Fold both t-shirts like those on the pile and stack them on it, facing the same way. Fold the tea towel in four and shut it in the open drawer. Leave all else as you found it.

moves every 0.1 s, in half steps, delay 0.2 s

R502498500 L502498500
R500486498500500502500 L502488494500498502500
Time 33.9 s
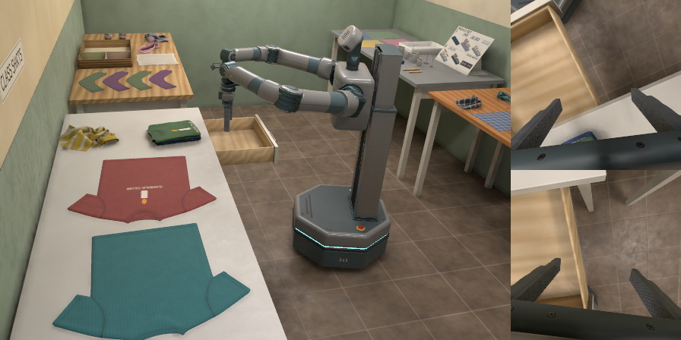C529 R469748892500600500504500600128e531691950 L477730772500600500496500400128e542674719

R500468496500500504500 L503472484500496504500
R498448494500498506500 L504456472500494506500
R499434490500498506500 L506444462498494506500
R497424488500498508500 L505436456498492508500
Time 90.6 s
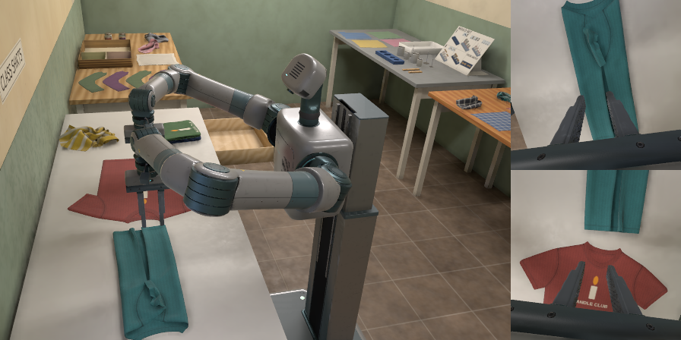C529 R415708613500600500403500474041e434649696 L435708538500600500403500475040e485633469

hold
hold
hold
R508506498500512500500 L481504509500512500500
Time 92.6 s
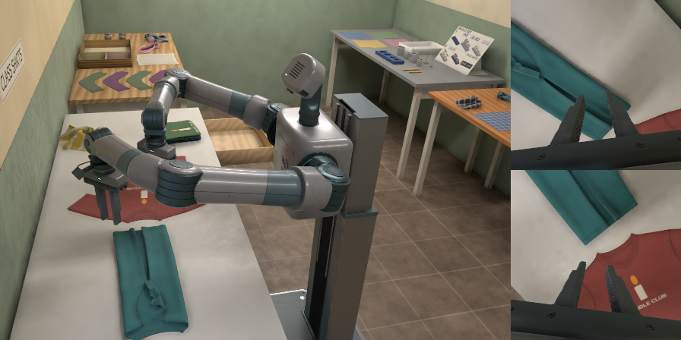C529 R425722609499600500411499546038e432652693 L399718553501600500411501545040e463647497

R503534474498534502500 L497544546502534500500
R503536474498534502500 L499546548502534500500
R503536474498534504500 L501546548502534498500e484534541
R502536474498534504500 L499544550502534498500e483530547
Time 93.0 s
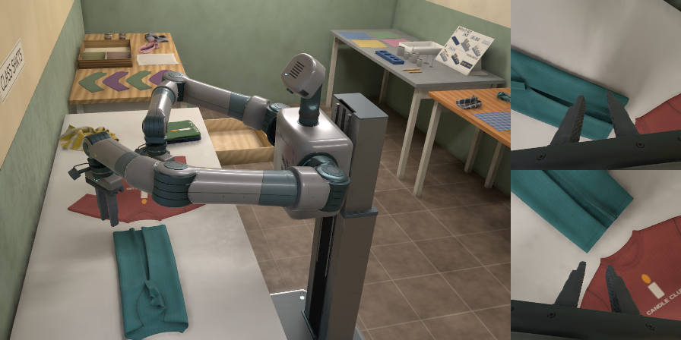C529 R426729605499600499424500565038e431655690 L395725561502600500424501565040e459652504

R502536474498534502500 L499544548502534498500
R501538476500534502500 L499544548502534500500
R501536476500534502500 L499546546502534500500
R502536474498534504500 L501546548502534498500
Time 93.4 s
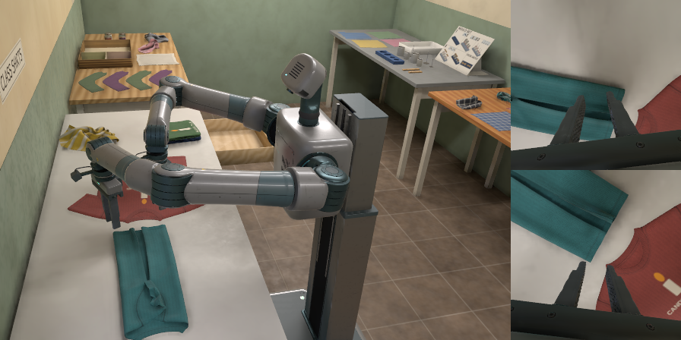C529 R426735601498600499438500579038e429658686 L395733570503600501438501579040e456657511

R503536474498534504500 L499544548502534498500
R503536474498534502500e491518475 L501544550502534498500
R503534476498532502500 L499542546502532500500e489534553
R503524482498522502500 L500530532502524500500
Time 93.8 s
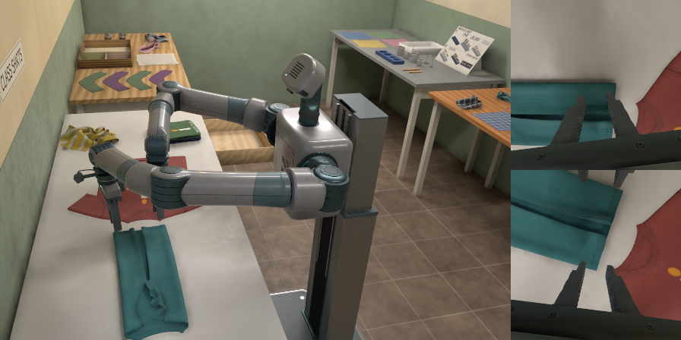C529 R426741597496600499453499588038e427662682 L394740577504600501453501588040e454663518

R503512490500512502500
R502504496
hold
L504498498
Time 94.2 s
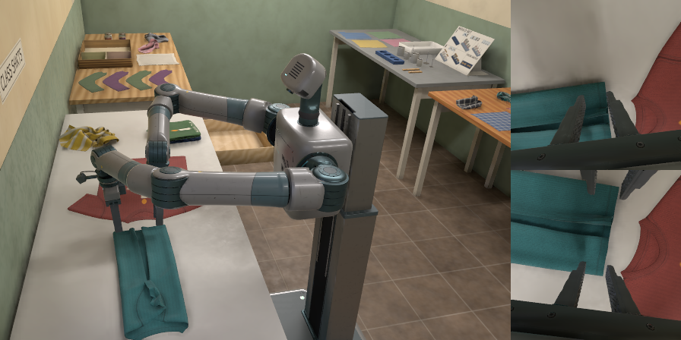C529 R426746595495600499467499594038e426663679 L394746583505600501467500594040e453667525

hold
R502502498 L504504498
R504512496500500498500 L504512496500500502500
R504524496500500496500 L504524494
R504534494 L506534492498498504500
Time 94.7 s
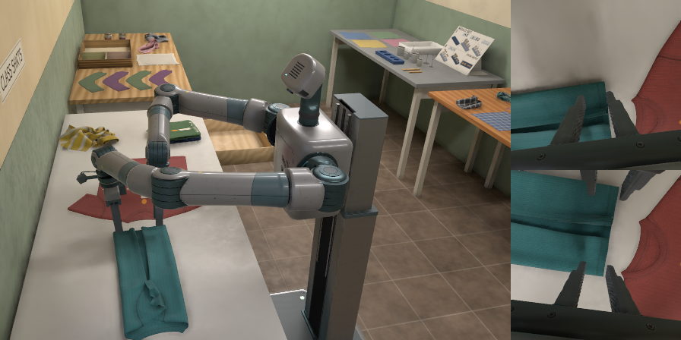C529 R426746594495600499467499594038e426664678 L394746583505600501467500594040e453667524

R502536494500500496500 L506538492498498504500
R502536494500500496500 L506536494
R502526494 L506526494500500504500
R502514496
